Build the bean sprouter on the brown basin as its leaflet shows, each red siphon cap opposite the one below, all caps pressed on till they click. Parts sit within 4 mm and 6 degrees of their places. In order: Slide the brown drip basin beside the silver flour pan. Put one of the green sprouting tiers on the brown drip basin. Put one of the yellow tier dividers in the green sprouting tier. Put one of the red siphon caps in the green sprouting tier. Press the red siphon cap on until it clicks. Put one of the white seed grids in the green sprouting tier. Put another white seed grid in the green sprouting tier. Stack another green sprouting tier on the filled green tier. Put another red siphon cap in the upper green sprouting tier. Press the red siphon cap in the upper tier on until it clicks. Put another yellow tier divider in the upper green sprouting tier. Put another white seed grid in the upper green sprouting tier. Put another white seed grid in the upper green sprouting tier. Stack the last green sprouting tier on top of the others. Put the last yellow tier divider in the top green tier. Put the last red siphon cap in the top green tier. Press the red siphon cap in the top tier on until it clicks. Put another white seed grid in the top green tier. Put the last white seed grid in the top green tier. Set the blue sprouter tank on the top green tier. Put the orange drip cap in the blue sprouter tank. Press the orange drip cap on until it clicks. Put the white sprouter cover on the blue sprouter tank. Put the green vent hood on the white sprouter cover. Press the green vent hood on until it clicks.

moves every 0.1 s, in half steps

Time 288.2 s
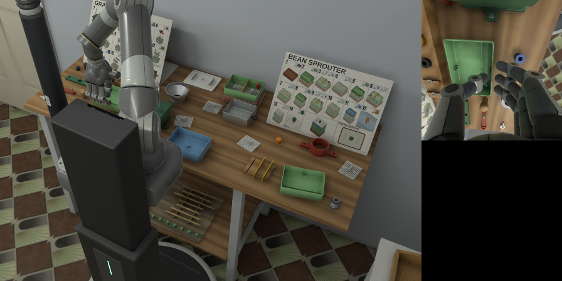C544 R394800620503600505458505410013t500480676i530517678m500517678r470517678e445665564

hold
hold
R502512500500498500500
R502522500
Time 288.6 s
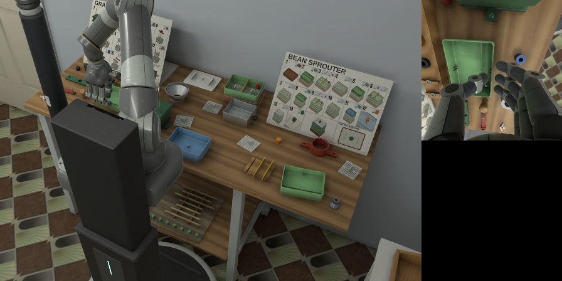C544 R395801619503600505458505409013t500480676i530517678m500517678r470517678e445666565

R502526500
R500522502
R500520500
R500514500
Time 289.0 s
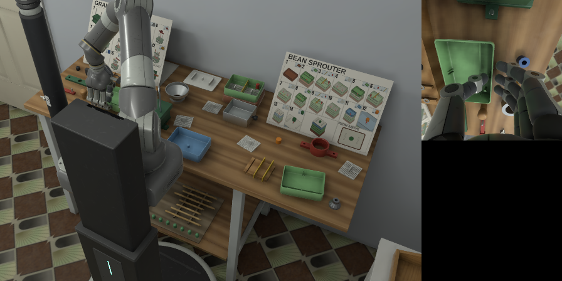C544 R395807620503600504459505409013t500480676i530517678m500517678r470517678e444669567

R500506500
hold
hold
Rt500504500i500496500m500496500r500496500
hold
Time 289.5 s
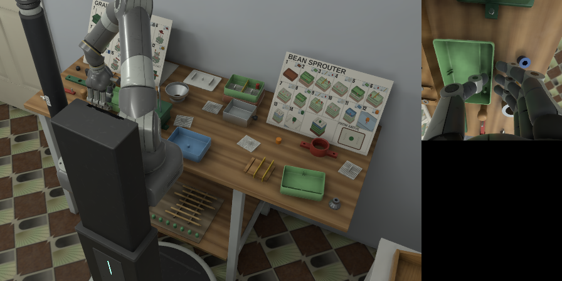C544 R395807620503600505458505409010t500482676i530515678m500515678r470515678e444669567

Rt500504500m500496500r500496500
Rt500504500i500496500m500496500r500495500
Rt500504500i500496500m500496500
Rt500499500i500496500m500496500r500495500
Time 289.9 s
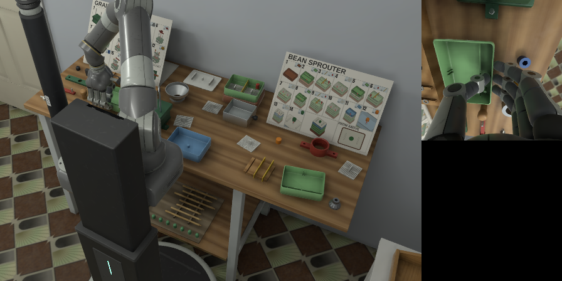C544 R395807620503600505458505409003t500485676i530511678m500511678r470511678e444669567

Rt500499500i500496500m500501500r500501500
Rt500505498i500498499m500498499r500498499
Rt500515493i500495497m500494497r500494497
Rt500524489i500491495m500489495r500488495
R500488500t500523489i500489495m500488495r500488495
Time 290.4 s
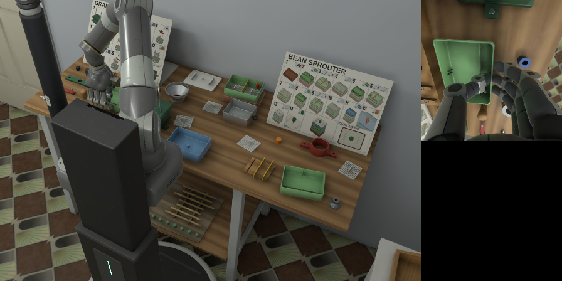C544 R395807620503600505458505409000t500488674i530510677m500510677r470510678e444669567

R500466500502500500500t500520490r500488495
R507436505504510501500i500488495m500488495
R520406514502524498500
R530388524500538498500
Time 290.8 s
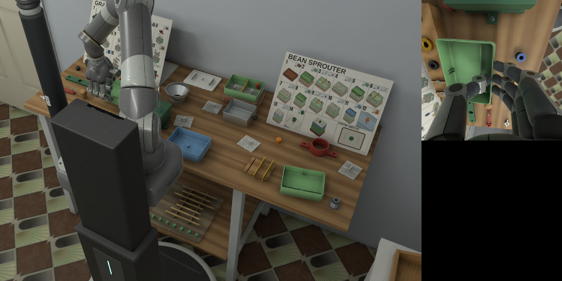C544 R396797621503600506453507412000t500489674i530510677m500510677r470510678e446662562

R537382532500550500500
R540384534498558500500
R544388535498560500500
R544394535500558500500
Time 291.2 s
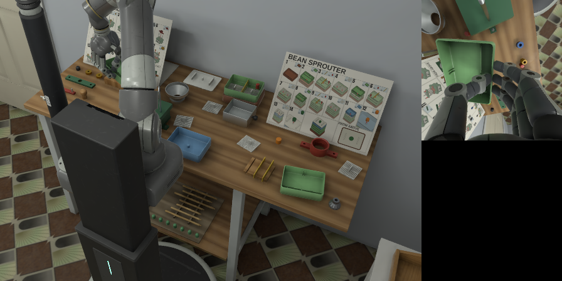C544 R405769629505600504420506441000t500489674i530510677m500510677r470510678e449652553

R541402530500556500500
R539428528498554500500
R541466530498556500500
R548492534498564498500
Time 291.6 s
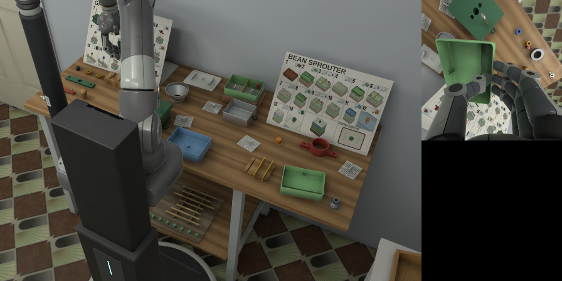C544 R414753635505600501402505480000t500489674i530510677m500510677r470510678e450650551

R555498533500572498500
R557498531500578498500
R559498530500578498500
R561500530500578500500
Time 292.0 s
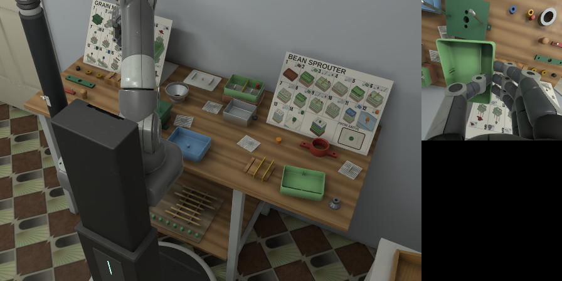C544 R425753642506600498405506530000t500489674i530510677m500510677r470510678e450654555

R562500528500578500500
R561500524500578498500
R559498522500576498500t500519491m500488495r500487495
R559498520500576500500
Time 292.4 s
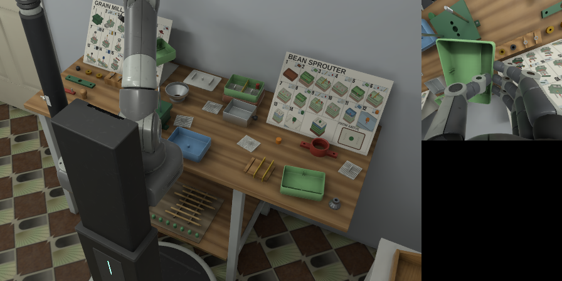C544 R440753648503600494445507583000t500489674i530510677m500510677r470509678e452657558

R562498518500578500500
R560500514500578500500
R561500512500578500500
R547498507500560500500
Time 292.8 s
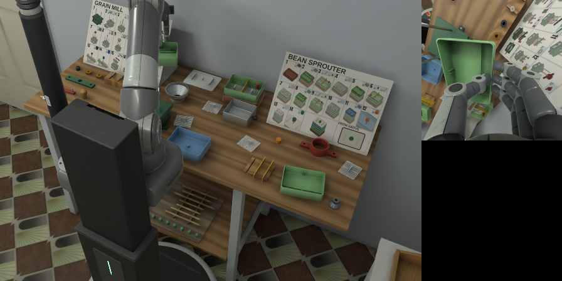C544 R451754652499600493495507600000t500488675i530510677m500509677r470509678e455660561

R522498502500528500500
hold
hold
hold
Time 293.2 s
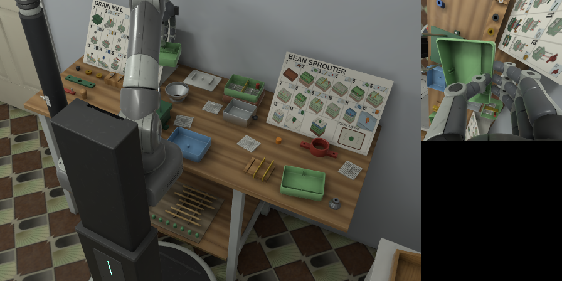C544 R456753653498600494516506599000t500488675i530510677m500509677r470509678e456661561

R528498501500534500500
R552498504498568500500
R565498502498578500500
R563502500500578500500
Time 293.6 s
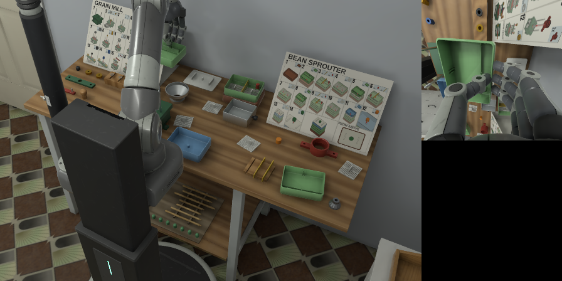C544 R465753653496600494554507584000t500488675i530510677m500509677r470509678e458662562

R562504498500578500500
R562506496500578500500
R562512494500578500500
R561518491500578500500
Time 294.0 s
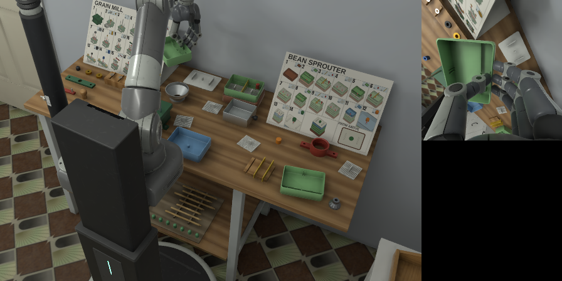C544 R477755653494600497589507545000t500488675i530510677m500509677r470509678e461662561

R561520490500578500500
R562520488502578500500
R562520484502578500500
R563520482500578500500
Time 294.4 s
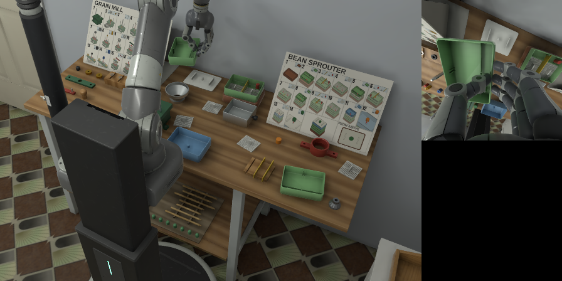C544 R493760651493600502597507479000t500488675i530510677m500509677r470509678e463662561

R563522480500578500500
R561522479500576500500
R562518475500578500500
R563520471500578500500
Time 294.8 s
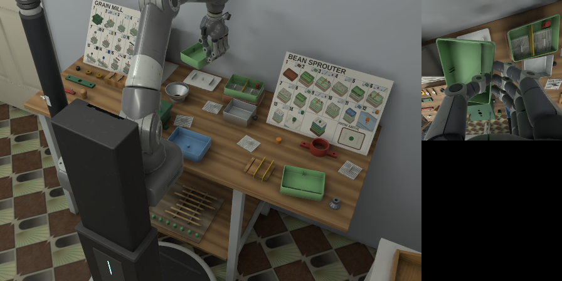C544 R507765646495600505568507427000t500488675i530510677m500509677r470509678e464663561

R561522471500576498500
R561522469500576498500
R561522467500578500500t500519491r500487494
R562524465500576500500
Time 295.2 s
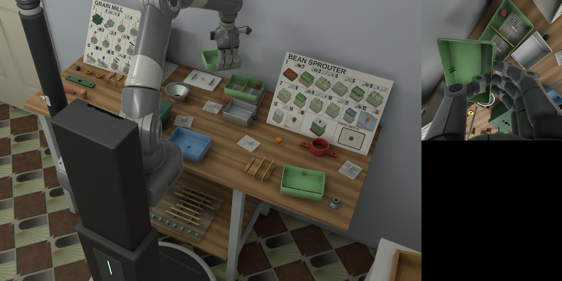C544 R521771639499600506514506401000t500488675i530510677m500509677r470509678e465664563

R557530466500570498500
R549540469500564498500
R537544477500546498500
R523542484500528498500
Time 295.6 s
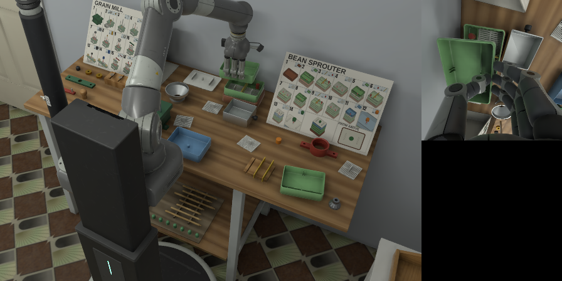C544 R532779633503600506468506406000t500488675i530510677m500509677r470509678e466669566

R510526492502514500500
R503508496
hold
hold
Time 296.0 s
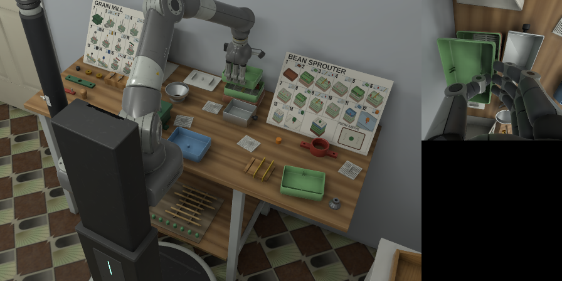C544 R533783632503600506462507408000t500488675i530510677m500509677r470509678e466671567

R503500494502498498500
R507502487505498497500
R510504482507498497500
R512508480509498498500
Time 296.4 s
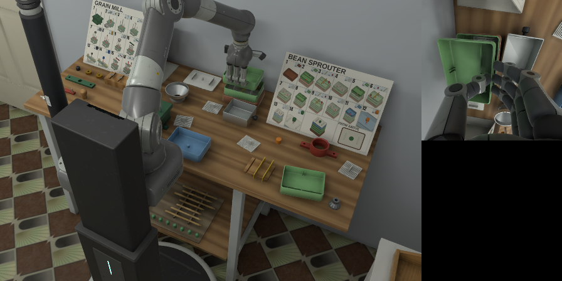C544 R535784630504600509463510408000t500488675i530510677m500509677r470509678e466669566

R511512484507500497500
R507512487504500499500
R502510492
R501508496502500498500
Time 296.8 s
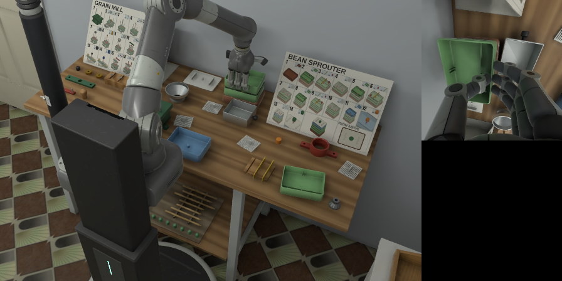C544 R536786627505599512463513408000t500488675i530510677m500509677r470509678e468667564

R502508500
R500508500
R500508500
R500506500
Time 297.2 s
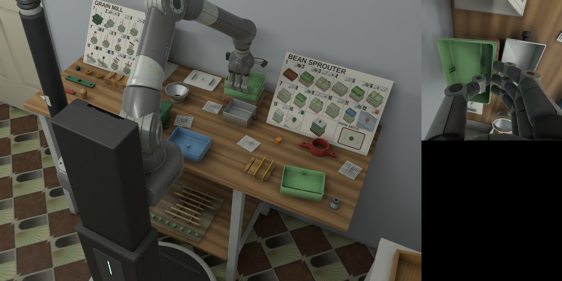C544 R536788627505599513463514408000t500488675i530510677m500509677r470509678e468668565

R500502500
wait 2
R500500500t500510496i500494498m500494498r500493497
Rt500499500i500499500m500499500r500499500
Rt500498500i500501500m500501500r500502500
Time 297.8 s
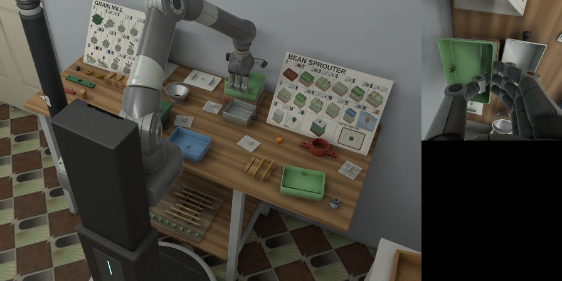C544 R536789627505599513463514408000t500487675i530510678m500510678r470509678e468668565

Rt500497500i500503500m500503500r500503500
Rt500497500i500504500m500504500r500504500
Rt500497500i500504500m500504500r500504500
Rr500504500
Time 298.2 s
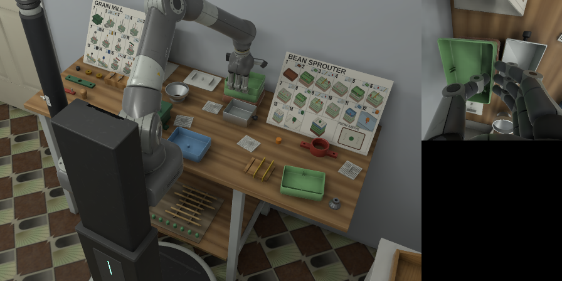C544 R536789627505599513463514408007t500483675i530514678m500514678r470513678e468668565

Rt500498500i500502500m500503500r500504500
Rt500498500i500502500
Rm500502500
R500494500
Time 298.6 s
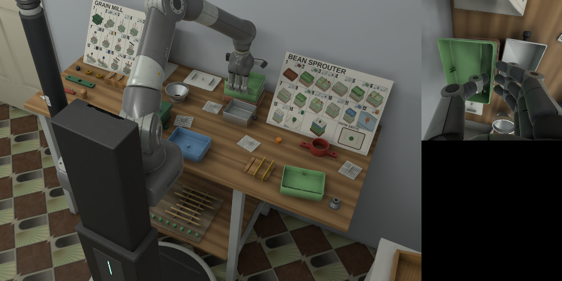C544 R536789627505599513463514408011t500482675i530516678m500516678r470517678e468668565

R500488500
R500478500
R500470500
R500468498
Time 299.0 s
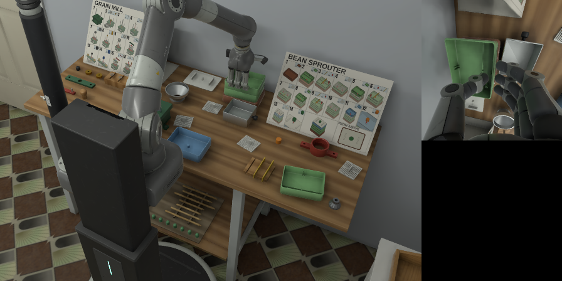C544 R536784627505599513463514408012t500481675i530517678m500517678r470517678e467666564

R500470498500500502500
R500478500
hold
hold
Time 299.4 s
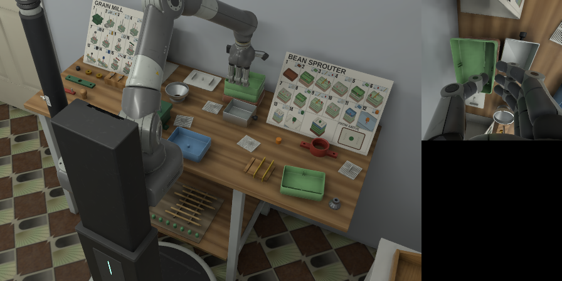C544 R536780627505599513463514408012t500481675i530517678m500517678r470517678e467664562

hold
R481478504500490500500t500492500i500507500m500507500r500507500
R455456510498478500500
R424458514498462502500
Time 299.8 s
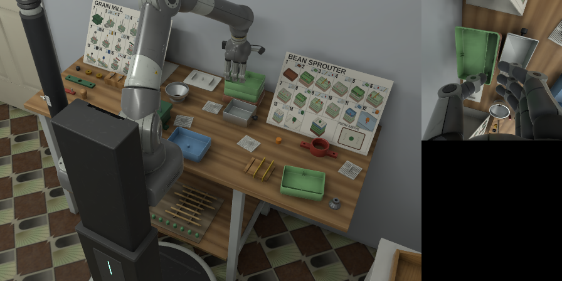C544 R530774628503599513475513404023t500476675i530522678m500522678r470522678e464661560

R399476519496450501500i500503500r500503500
R388490519496444501500
R380496517496440501500m500501500
R381496514496440501500
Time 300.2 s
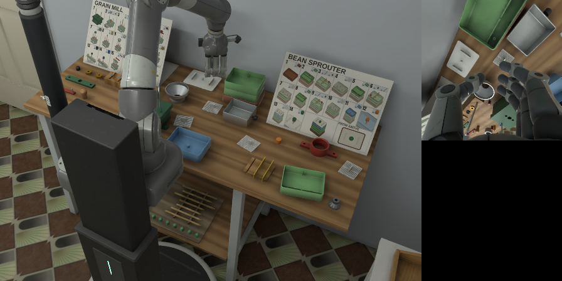C544 R507772632498599511512511401027t500474675i530524678m500524678r470524678e457655556

R382498512494440501500
R382498510494442501500
R381498505496442501500
R382496501496440501500
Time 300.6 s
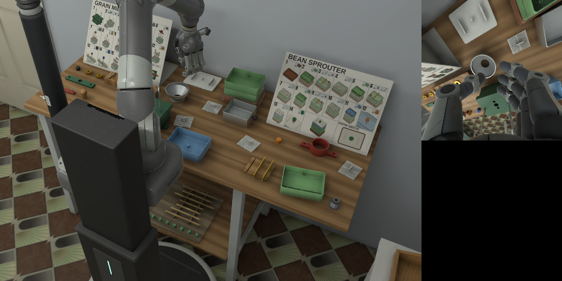C544 R477771633494600505560507420028t500473675i530524678m500524678r470524678e449651552

R382498499496440499500
R382500497496440499500
R381504493496440499500
R384516490496442497500
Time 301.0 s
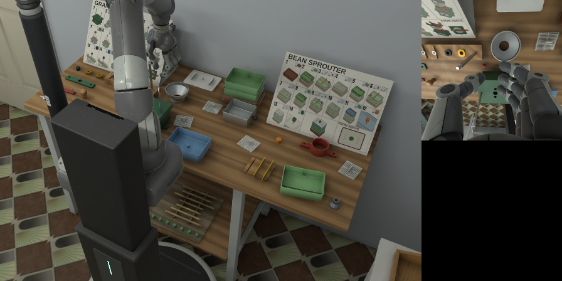C544 R451772632495600499590504456028t500473675i530524678m500524678r470524678e442650550

R384528488496442497500
R385534484498442498500
R385536482498444498500
R386536478498444498500
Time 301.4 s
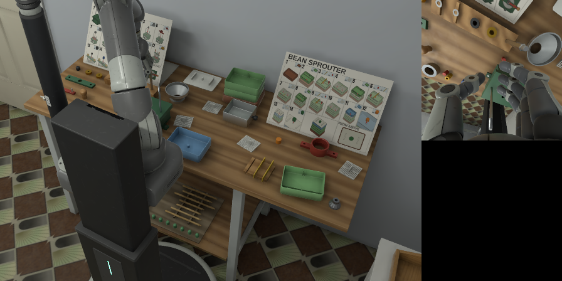C544 R429779628498600496600502494028t500473675i530524678m500524678r470524678e433652550

R387536476498442498500
R387538472500442498500
R388536470501444496500
R389536464501444496500
